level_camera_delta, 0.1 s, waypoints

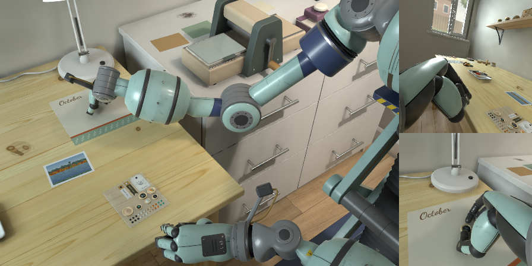R -295 747 901, -44 90 8, 17 0 99, 10, tips 17 30 107, 18 63 109, 6 45 63, -10 43 56. L -63 659 443, -61 58 55, 79 36 50, 0, tips 21 -44 80, 18 -47 124, 6 -44 75, -10 -40 67. Camera 747, 0 69 73, 100 0 0

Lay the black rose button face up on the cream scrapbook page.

R500500501500499500490t500505498i501495498m500499501r500500500 L500500500t501501500i500500500m500501501r500500500
